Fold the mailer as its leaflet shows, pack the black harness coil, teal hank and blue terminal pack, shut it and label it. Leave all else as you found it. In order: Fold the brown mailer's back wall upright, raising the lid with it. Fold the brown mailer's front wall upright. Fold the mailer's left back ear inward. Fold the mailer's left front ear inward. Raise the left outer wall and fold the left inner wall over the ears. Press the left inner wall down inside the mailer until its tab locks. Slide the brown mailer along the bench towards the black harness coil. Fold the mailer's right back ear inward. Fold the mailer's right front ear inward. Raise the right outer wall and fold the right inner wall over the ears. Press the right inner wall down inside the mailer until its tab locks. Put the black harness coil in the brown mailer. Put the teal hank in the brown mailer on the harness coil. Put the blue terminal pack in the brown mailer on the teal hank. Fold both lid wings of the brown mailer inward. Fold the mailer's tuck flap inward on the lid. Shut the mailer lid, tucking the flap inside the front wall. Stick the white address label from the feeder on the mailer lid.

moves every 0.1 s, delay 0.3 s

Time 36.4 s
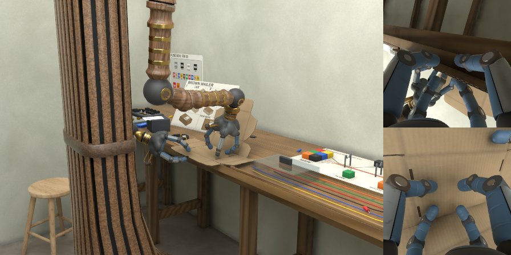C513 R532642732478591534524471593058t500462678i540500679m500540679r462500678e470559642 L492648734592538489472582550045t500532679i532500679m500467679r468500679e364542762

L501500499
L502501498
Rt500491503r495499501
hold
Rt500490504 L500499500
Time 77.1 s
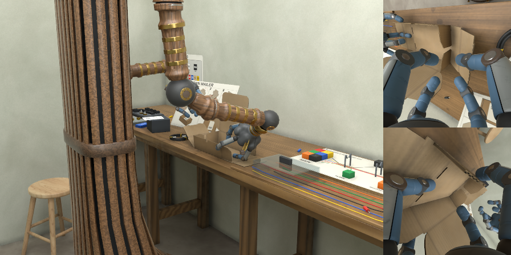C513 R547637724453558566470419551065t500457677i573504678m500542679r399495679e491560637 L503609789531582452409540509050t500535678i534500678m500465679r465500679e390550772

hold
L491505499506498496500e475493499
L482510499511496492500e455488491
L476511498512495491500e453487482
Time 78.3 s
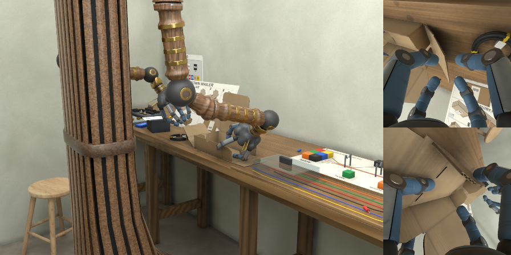C513 R547637724453558566471419550066t500457677i571503678m500542679r400495678e491560637 L484622790563578498424562518050t500535678i534500678m500465679r465500679e351536749

L498508494518490492500e506501450
L499507495516491493500e513503451
L501507497514492493500e520506452
L507506501511494494500
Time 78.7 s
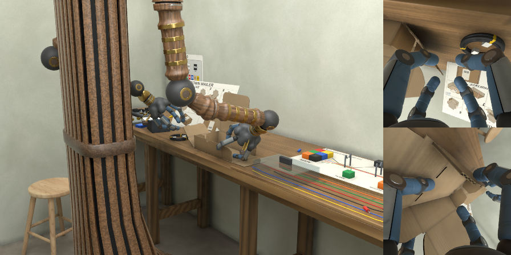C513 R547637724453558567470419550066t500457677i571503678m500542679r400495678e491560637 L481625788572563529431567527050t500535678i534500678m500465679r465500679e348535725

L514504506508496496500
L518502510
L520500511
L517496505497500498500
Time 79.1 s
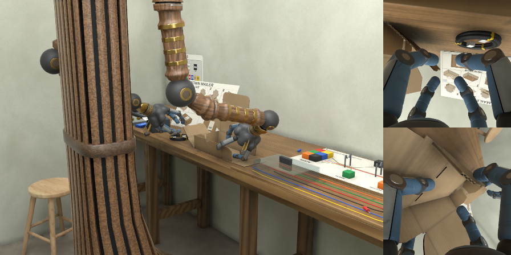C513 R547637724453558567470419550066t500457677i571503678m500542679r400495678e491560637 L484627789574549546434568532050t500535678i534500678m500465679r465500679e358538709

L514492498494500495500
L511489492492502494500
L510488489490503495500i500500501
L511488489489505497500
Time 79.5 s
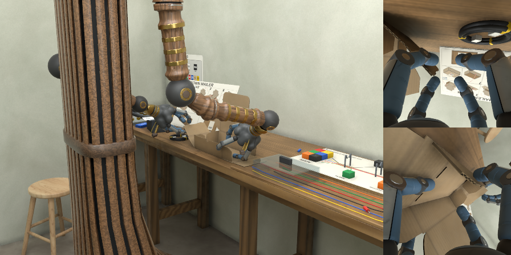C513 R547637724453558567471419550066t500457677i571503678m500542679r400495678e491560637 L491626792575549545436571530050t500535678i534500678m500465679r465500679e361542712

L513488490488508499500e484495544
L514490491487511502500i500499500e489496548
L514492492487511504500e494498549
L515494492487512507500e500500551
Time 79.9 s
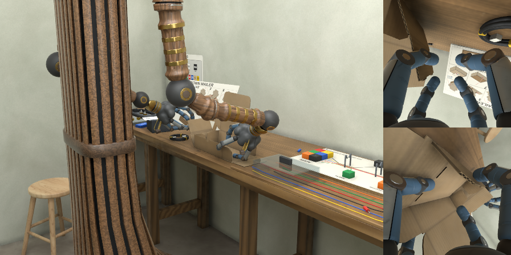C513 R547637724453558567471419550066t500457677i570503678m500542679r400495678e491560637 L496621787580550533442578522050t500535678i535501679m500465679r465500679e355540727

L516497492487513509500i501499500e508502551
L517497492487513510500e515503549
L516498493488512510500e520505543
L510499495492508507500e515504526
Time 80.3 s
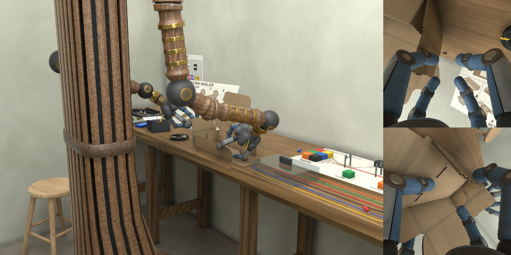C513 R547637724453558567471419550066t500457677i570503678m500542679r400495678e491560637 L503618782578563504438576516050t500535678i534500679m500465679r465500679e355540748

L503499498e506502509
Le500500501
hold
L501500498500500500500
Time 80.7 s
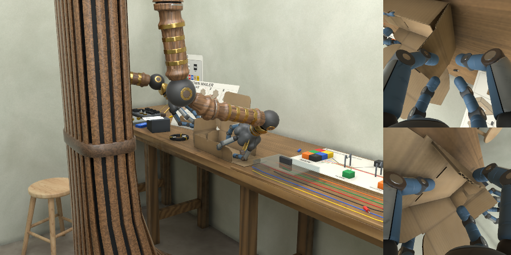C513 R547637724453558566471419550065t500457677i570503678m500542679r400495678e491560637 L507618779570570487432572515050t500535678i535500679m500465679r465500679e361541761

L509502496498506502500
L517503493495512505500
L521505491492511507500i501500500
L520507489490508509500
